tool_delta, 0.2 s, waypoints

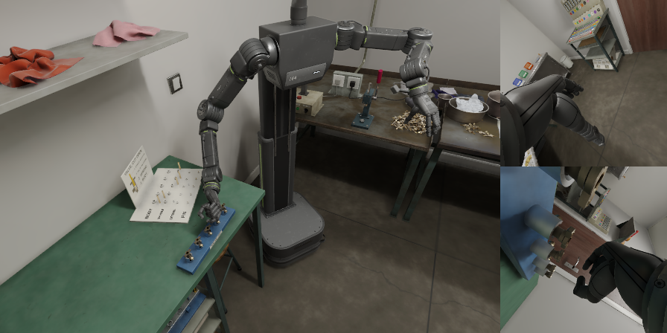R -216 768 638, -56 18 -81, 82 0 -57, 6, tips 14 26 90, 15 53 92, 5 36 62, -9 34 56, -18 34 49. L 578 564 862, 0 100 0, -44 0 90, 81, tips 13 10 103, 18 -89 104, 3 -90 105, -11 -90 102, -24 -88 86. Base. Camera 880, -4 64 77, 100 6 0

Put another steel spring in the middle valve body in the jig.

R496500499500500500501t500500501i500500500m500500500r500500500l500499501 L500500500500500500500 B500500500
